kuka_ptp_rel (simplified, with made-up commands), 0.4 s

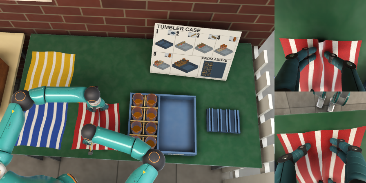R joints 97 38 -77 113 80 -85 -15, 380 -7 21, -1 1 -100, -35 94 2, 50, tips 0 -34 145, 12 33 147, -12 33 146. L joints 97 39 -75 82 -97 85 -5, 538 64 17, -1 3 -100, 35 -94 -3, 20, tips 0 19 145, 12 -18 146, -12 -18 146. Torso joints 424. Base. Camera 246 -309 1461, 30 15 -94, 41 -91 -1

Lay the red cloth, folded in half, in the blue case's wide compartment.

R: PTP_REL {A1 -0.72, A2 -0.03, A3 -0.25, A4 -0.28, A5 -0.61, A6 0.73, A7 -0.37}
R: GRIP(50.5)
L: GRIP(21.0)
